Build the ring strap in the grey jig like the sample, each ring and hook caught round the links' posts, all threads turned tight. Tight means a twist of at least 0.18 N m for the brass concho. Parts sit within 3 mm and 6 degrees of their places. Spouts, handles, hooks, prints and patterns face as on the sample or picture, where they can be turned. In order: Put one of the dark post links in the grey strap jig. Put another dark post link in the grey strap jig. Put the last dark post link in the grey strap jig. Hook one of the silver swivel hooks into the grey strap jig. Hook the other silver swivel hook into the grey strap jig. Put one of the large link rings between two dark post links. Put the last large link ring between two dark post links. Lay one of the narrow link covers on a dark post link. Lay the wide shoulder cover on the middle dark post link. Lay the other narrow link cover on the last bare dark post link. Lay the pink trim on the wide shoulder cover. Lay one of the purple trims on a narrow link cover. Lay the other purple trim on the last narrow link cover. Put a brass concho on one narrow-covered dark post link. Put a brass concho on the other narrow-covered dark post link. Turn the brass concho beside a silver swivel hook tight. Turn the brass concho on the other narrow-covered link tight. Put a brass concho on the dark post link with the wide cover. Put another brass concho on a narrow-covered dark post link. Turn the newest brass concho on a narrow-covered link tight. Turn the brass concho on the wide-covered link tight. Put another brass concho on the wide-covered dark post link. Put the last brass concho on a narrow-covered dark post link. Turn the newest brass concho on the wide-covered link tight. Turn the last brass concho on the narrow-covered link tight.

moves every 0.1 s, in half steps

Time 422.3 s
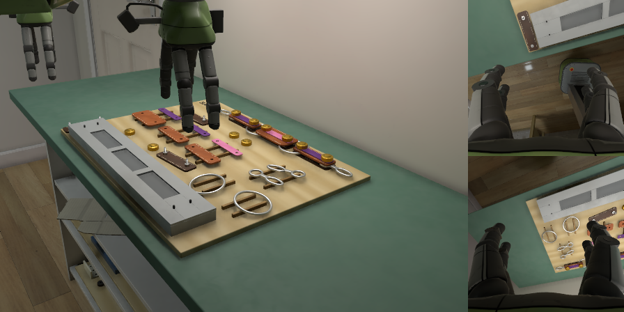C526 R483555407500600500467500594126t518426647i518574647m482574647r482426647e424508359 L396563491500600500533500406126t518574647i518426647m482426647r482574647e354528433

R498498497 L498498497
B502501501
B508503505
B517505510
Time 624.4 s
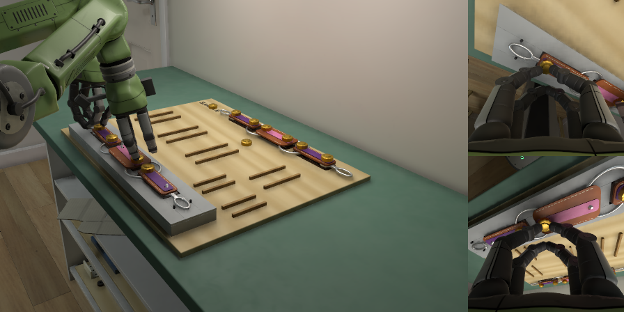C526 R457592447520598506477499597009t517487645i518513646m482504645r482495645e427543370 L422592483494599489589500455009t521512645i518487646m482495645r482504645e359540454

L504504502500504500500
hold
hold
L502504503499520498500
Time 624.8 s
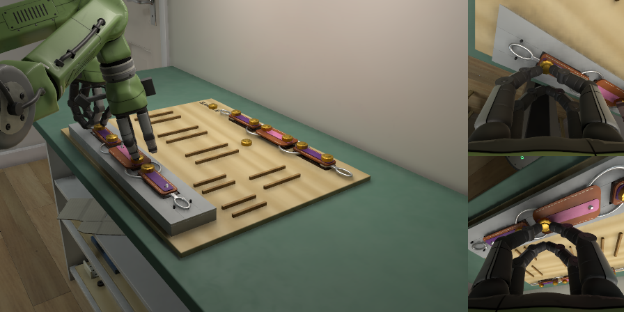C526 R457592447520598506477499597009t517487645i518513646m482504645r482495645e427543370 L422592483494599489589500454009t521512645i518487646m482495645r482504645e359540454

L501504504499536498500
L501504504500544500500
L501504504500542500500
L501504504499534498500
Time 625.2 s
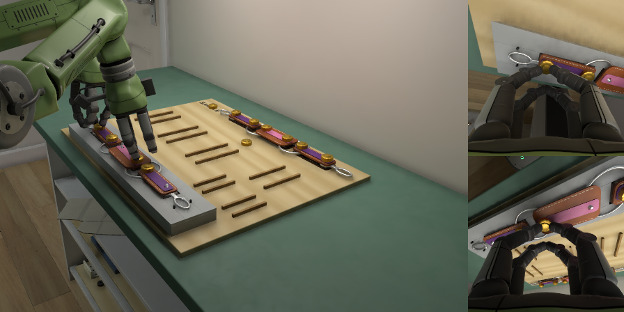C526 R457592447520598506477499597009t517487645i518512646m482504645r482495645e427543370 L421592484492599491573500431009t521512645i518487646m482495645r482504645e359539454

L502504503499524498500
L504504502500520500500
L504504502500520500500
L504504502500518500500
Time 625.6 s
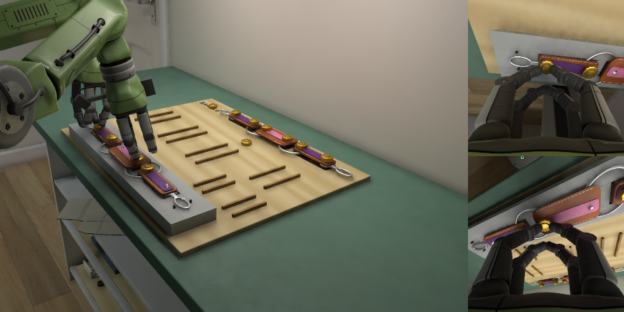C526 R457592447520598505477499597009t517487645i518512646m482504645r482495645e427543370 L421592484491599493564500423009t521512645i518487646m482495645r482504645e359538454

L504504502499518498500
R503500501500500500500 L503500501500498500500
hold
hold
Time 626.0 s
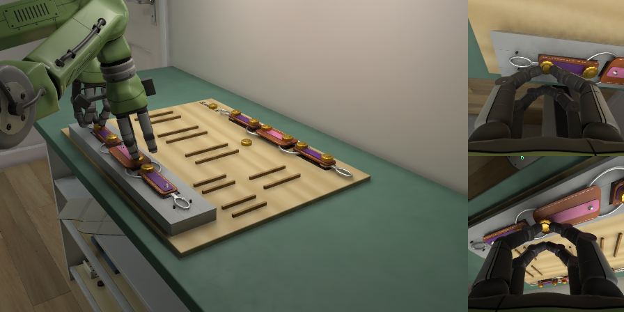C526 R457592447520598506476499597009t517487645i518512646m482504645r482495645e427543370 L421592484490599493565501424009t520512645i518487646m482495645r482504645e359538454

hold
hold
L503502501499516498500
L502504503499530498500
L503504505497538499500
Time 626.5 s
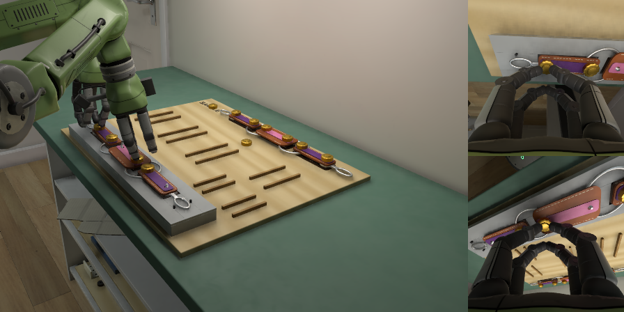C526 R457592447520598505476499597009t517487645i518512646m482504645r482495645e427543370 L421592484490599493560500420009t521512645i518487646m482495645r482504645e359538454

L503504505498536501500
L505504504500526500500
hold
hold
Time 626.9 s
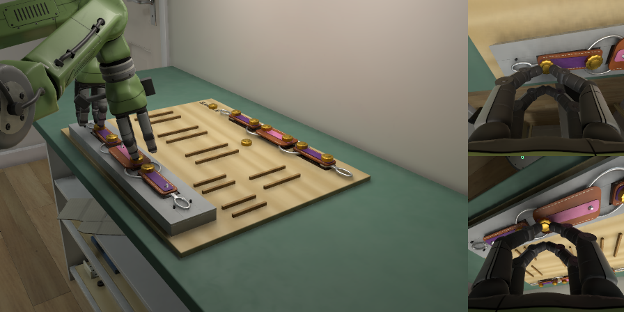C526 R457592447520598506476499597009t518487645i518512646m482504645r482495645e427543370 L420592485489599495544500410009t521512645i518487646m482495645r482504645e359537454

L503500501500500500500
hold
hold
hold
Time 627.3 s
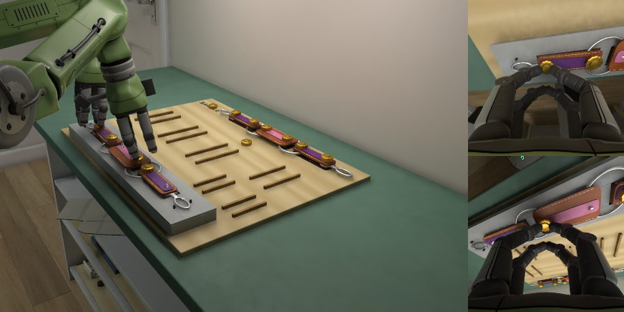C526 R457592447520598505476499597009t518487645i518512646m482504645r482495645e427543370 L421592485489599495545501411009t521512645i518487646m482495645r482504645e359537454

L500500500500500500500
hold
Rm500460466r500540466 Lm500540466r500460466
Rt501531480i500456467m500460465r500540465 Li500544466m500540465
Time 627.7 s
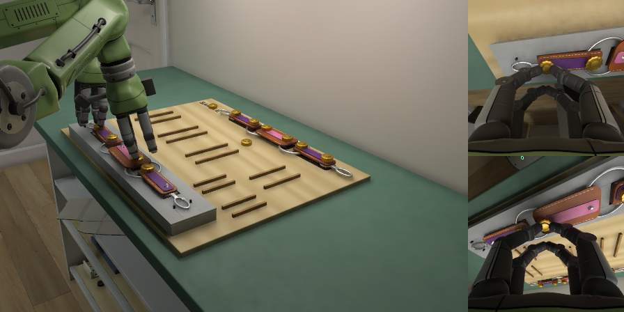C526 R457592447520598505476499597009t518487645i518512646m482504645r482495645e427543370 L420592485489599495546501411009t521512645i518487646m482495645r482504645e359537454

Rm500461465r500539465 Lm500539465r500461465
Rt501527483i500460472m500466471r500534471 Lt498473484i500540472m500534472r500466472
Rt501515493i500477488m500485489r500515489 Lt498485493i500524487m500515489r500485489
Rt501500500i500497499m500509501r500491501 Lt499500500i500503498m500491500r500509500
Rt501496501i500504501m500517503r500483503 Lt499505502i500496501m500483503r500517503
Rt501495501i500505501 Lt499506502i500495501
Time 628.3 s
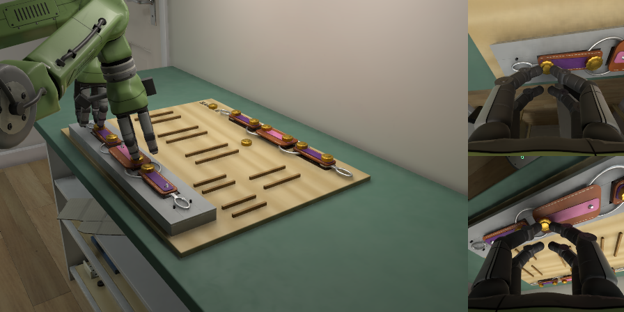C526 R457592447520598505476499597011t518486645i518513646m482515645r482485645e427543370 L421592485489599495546501411011t520514646i518486646m482485645r482515645e359537454

Rt500495502i500506501m500510502r500490502 L502500499t498506502m500490503r500510503
Rt500496502i500503501m500503501r500497501 Lt498505501i500498500m500497501r500503501
Ri500501500m500499500r500501500 Lm500501500r500499500
Rt500498501 Lt500499500
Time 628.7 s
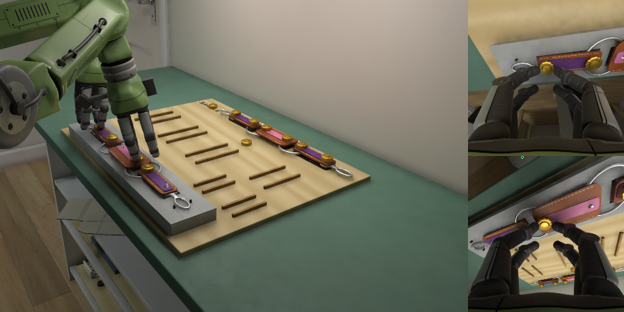C526 R458592447520598505477499597019t518482647i518517647m482520646r482480646e427543370 L421592485489599495545501411020t518519647i518483646m482480647r482520647e359537454

Ri500499500m500498500r500502500 Lm500502500r500498500
Ri500501500m500501500r500499500
R498498501500486500500i500501500m500499500r500501500
R498494504500462500500t500500499i500501500 Lm500501500r500499500
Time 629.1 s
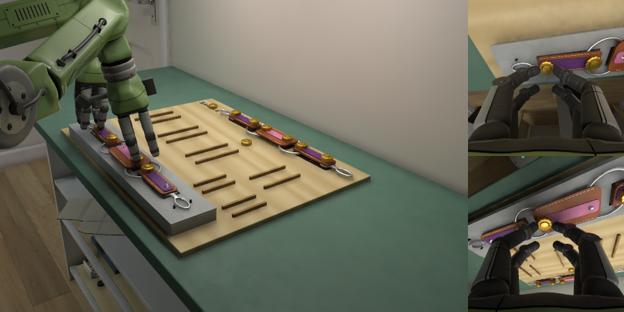C526 R457592447520598506473500596020t518481648i518518647m482519646r482480646e427543370 L421592485489599495545501411018t518518647i518483646m482481647r482519647e359537454

R496496505500430500500i500499500 Lm500501500r500499500
R495500506500402500500t500501499i500499500r500501500 Lr500499500
R493504507502402499500t500501500m500499500r500501500 Lm500501500r500499500
R492504506502420499500m500500501r500500501 Lm500501500r500499500
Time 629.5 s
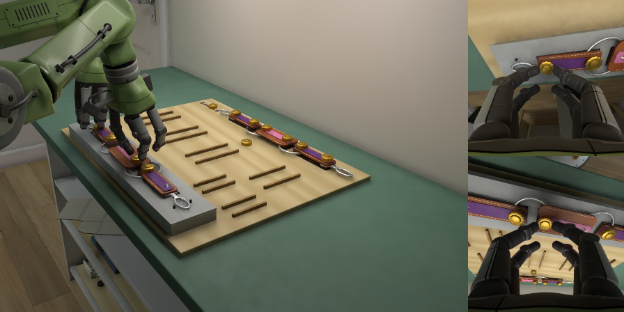C526 R456592449512598517420499560019t518482647i518517647m482518646r482482646e425542367 L421592485489599495545501411018t518518647i518483646m482482647r482518647e359537454

R495502503502450499500t500505500i500495500m500496500r500504500
R498500501500480500500t500501500m500495500r500505500
Ri500495500m500494500r500506500
Rt500499500i500500499m500495500r500505500
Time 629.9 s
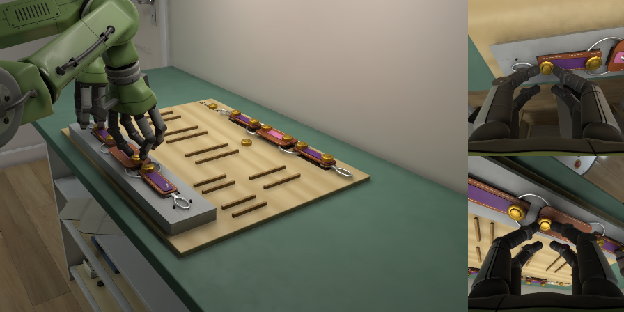C526 R455592450509598519412499547016t518483647i518515647m482513647r482487647e424542366 L421592485489599495545501411018t518518647i518483646m482483647r482517647e359537454

Rm500495500r500505500
Rm500494500r500506500
Rm500495500r500505500
R500500500500504500500m500494500r500506500
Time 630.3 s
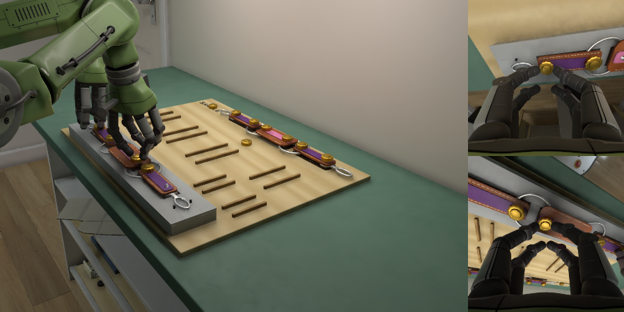C526 R456592450509598519412499547017t518483647i518516646m482508647r482492647e424542366 L421592485489599495545501411018t518518647i518483646m482483647r482517647e359537454

R500500500500510500500t500507498i500492497m500492496r500508496
R502500499500516500500
R501500497500518500500t500508497i500491497m500491495r500509495
R501502497500520500500i500490497r500509495
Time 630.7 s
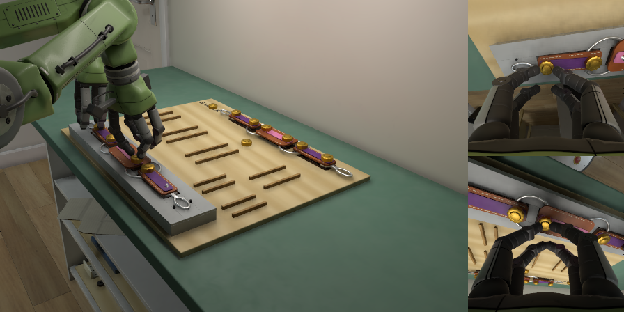C526 R456592449511598517418499557010t518487645i518513645m482506646r482494646e425542366 L421592485489599495545501411018t518518647i518483646m482483647r482517647e359537454

R502502499500524500500t500506498i500489496m500489495r500511495
R502502496500528500500t500507498i500488496m500488495r500512495
R502502496500530500500t500508497i500487495m500487494r500513494
R502502496500532500500t501509496i500486494m500486493r500514493
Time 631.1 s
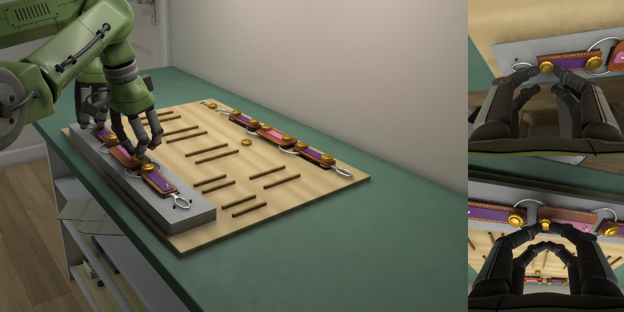C526 R456592449514598515429499570009t517488646i518513646m482506646r482494646e425543367 L421592485489599495545501411018t518518647i518483646m482483647r482517647e359537454

R502502496500536500500i500485494m500485492r500515492
R502502496500540500500t501510495i500483492m500483491r500517491
R504502495500542500500
R501502494500544500500t501513494i500481491m500481490r500519490
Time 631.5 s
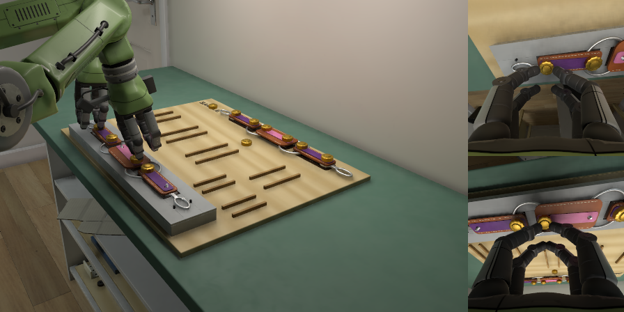C526 R458592448518598511453499588009t517487646i518513646m482505646r482495646e426543368 L421592485489599495545501411018t518518647i518483646m482483647r482517647e359537454

R500502493500546500500i500480491m500480489r500520489
R497502492500536500500t501514493i500479490m500479488r500521488
R497502495499518503500t502515493i500478489m500478487r500522487
Rt502516492i500477488m500477486r500523486
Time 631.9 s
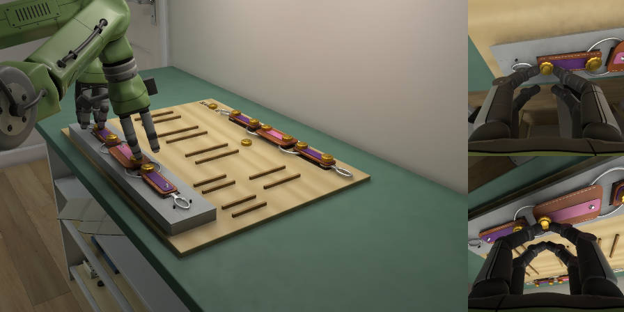C526 R458592448520598507471499596009t517487646i518512646m482505645r482495645e427543370 L421592485489599495545501411018t518518647i518483646m482483647r482517647e359537454

Rt502517492i500476488m500476486r500524486
Ri500474487m500475485r500525485
R495502496500512500500t501519491i500473486m500474484r500526484
R495502493500528500500t501519490i500472484m500473483r500527483
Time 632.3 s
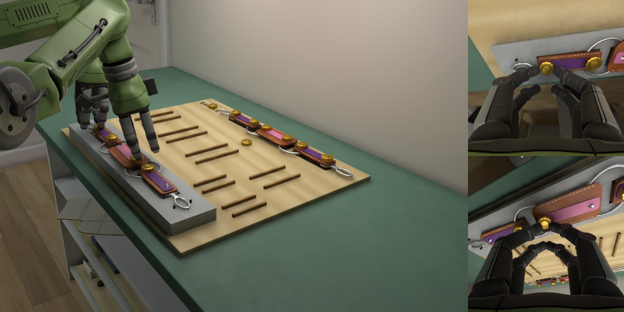C526 R458592447520598506477499597009t517487646i518512646m482505645r482495645e427544370 L421592485489599495545501411018t518518647i518483646m482483647r482517647e359537454

R497502492498540501500t501520490i500471484m500472482r500528482
R497502492498544501500t502521489i500470483m500471481r500529481
R497502492500544500500t502522488i500469481m500470480r500530480
R497502492500544500500t502523488i500468481m500469479r500531479
